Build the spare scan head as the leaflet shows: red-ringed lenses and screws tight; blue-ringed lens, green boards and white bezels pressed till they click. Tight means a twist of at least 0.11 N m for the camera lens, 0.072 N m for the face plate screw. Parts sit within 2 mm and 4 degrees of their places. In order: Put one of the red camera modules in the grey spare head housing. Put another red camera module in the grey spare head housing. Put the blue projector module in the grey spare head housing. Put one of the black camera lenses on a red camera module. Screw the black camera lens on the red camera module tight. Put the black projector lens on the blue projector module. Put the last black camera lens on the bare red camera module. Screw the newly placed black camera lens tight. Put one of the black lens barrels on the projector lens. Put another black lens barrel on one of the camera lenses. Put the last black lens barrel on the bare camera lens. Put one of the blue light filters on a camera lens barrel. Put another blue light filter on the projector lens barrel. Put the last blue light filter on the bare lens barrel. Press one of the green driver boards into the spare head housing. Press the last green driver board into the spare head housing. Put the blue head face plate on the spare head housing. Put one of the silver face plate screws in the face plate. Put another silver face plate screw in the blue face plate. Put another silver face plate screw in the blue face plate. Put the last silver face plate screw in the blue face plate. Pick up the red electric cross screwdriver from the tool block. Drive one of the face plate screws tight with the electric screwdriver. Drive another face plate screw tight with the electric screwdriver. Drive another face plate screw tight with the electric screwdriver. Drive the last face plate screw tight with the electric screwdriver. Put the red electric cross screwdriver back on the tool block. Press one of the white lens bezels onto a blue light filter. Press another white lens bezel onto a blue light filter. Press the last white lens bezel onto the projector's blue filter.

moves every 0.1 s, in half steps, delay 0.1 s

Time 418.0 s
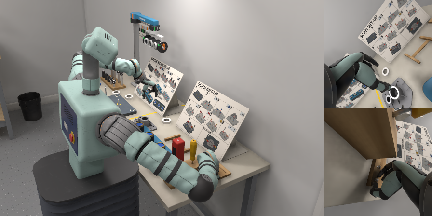C527 R568735535550586501500499600008t514524590i515555591m505536563e532673444 L485680635499600500410499457040t513497605i513425605m506463562e393633646

hold
Rt501502500i501496500
R500500497
hold
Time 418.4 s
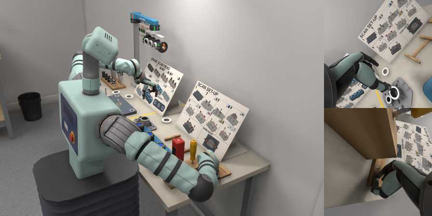C527 R568735535550586501500499600001t514529590i515550591m505536563e532673444 L485680635499600500410499457040t513497605i513425605m506463562e393633646

Rt501498500i499500500
Rt501500499i500499499m500500498
Rm500500497
Ri500498500
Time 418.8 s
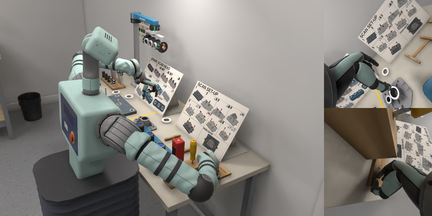C527 R568735535550586501500499600001t515529590i515549591m505536562e532673444 L485680635499600500410499457040t513497605i513425605m506463562e393633646

Rt500501500m500500497
hold
Rm500500498
hold
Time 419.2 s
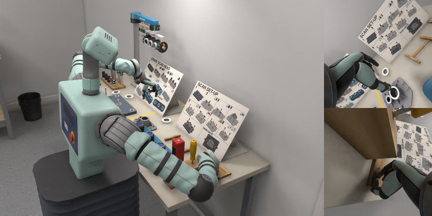C527 R568735535550586501500499600001t515529590i515548591m505537558e532673444 L485680635499600500410499457040t513497605i513425605m506463562e393633646

Rt500502500i500498500
hold
hold
R500498497
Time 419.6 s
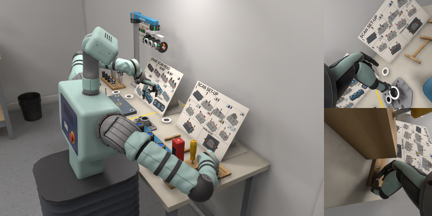C527 R568735535550586501500499600000t514529590i515548591m506537558e532673444 L485680635499600500410499457040t513497605i513425605m506463562e393633646

R501496499
R501494499
R500490500
R499474499
